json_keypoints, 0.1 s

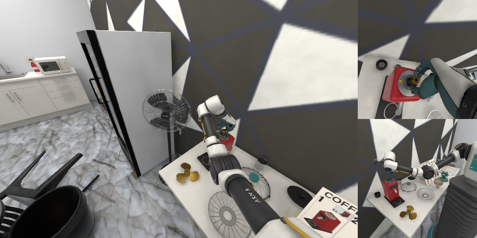R 571 -434 252, 0 1 -100, -9 -100 -1, 29, tips 15 25 124, 24 69 125, 7 69 125, -10 40 64, -21 38 58. Base. Camera 85 -25 725, 80 -20 -57, -24 -97 0
{"arm": {"points": [570.3, -435.4, 372.2, 573.0, -409.9, 252.4, 568.7, -458.7, 252.0], "thumb": [15.3, 24.8, 123.9], "index": [23.7, 68.8, 125.2], "middle": [6.7, 68.7, 125.4], "ring": [-9.8, 40.1, 64.1], "little": [-21.0, 38.1, 57.8]}, "base": [0.0, 0.0, 0.000]}

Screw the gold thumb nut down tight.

{"arm": {"points": [567.9, -435.2, 372.3, 559.9, -412.0, 252.3, 577.8, -457.7, 252.3], "thumb": [15.2, 24.6, 123.9], "index": [23.8, 69.5, 125.2], "middle": [6.7, 68.6, 125.5], "ring": [-9.8, 40.2, 65.4], "little": [-20.6, 37.9, 57.8]}, "base": [0.1, 0.0, 0.000]}
